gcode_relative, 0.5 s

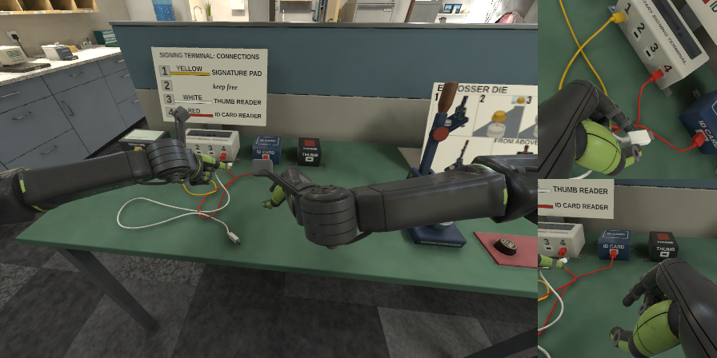R 458 38 117, 31 53 -79, 95 -27 19, 16, tips 15 25 124, 15 69 126, 6 44 74, -10 40 66, -22 39 59. L 589 187 90, 58 -63 -52, -43 -78 45, 6, tips 14 -31 125, 16 -57 126, 7 -45 62, -10 -43 56, -22 -42 51. Base. Head 5 39. Camera 107 9 451, 77 7 -63, 9 -100 0

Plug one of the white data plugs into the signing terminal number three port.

T1 G91 G1 X-35.5 Y19.1 Z-24.9 A3.1 B8.8 C-14.2 S15.7
T2 G91 G1 X28.9 Y53.1 Z-7.1 A12.2 B-6.6 C14.5 S0.0
